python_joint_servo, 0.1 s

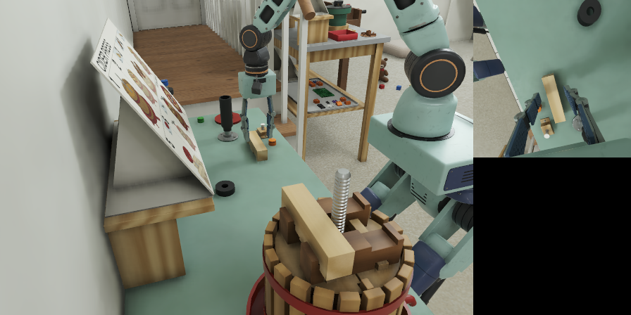R joints 28 26 -12 117 9 38 46, 362 -268 839, 0 0 -100, 100 -4 0, 58. Torso joints 287. Base. Camera 649 666 1317, -19 -84 -50, -97 25 -5
arm.servo_j([0.493, 0.446, -0.218, 2.041, 0.150, 0.667, 0.802])
arm.gripper.move(0.058)
torso.move(0.287)
base.move(0.000, 0.000, 0.000)

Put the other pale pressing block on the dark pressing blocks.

arm.servo_j([0.507, 0.499, -0.204, 2.054, 0.172, 0.598, 0.781])
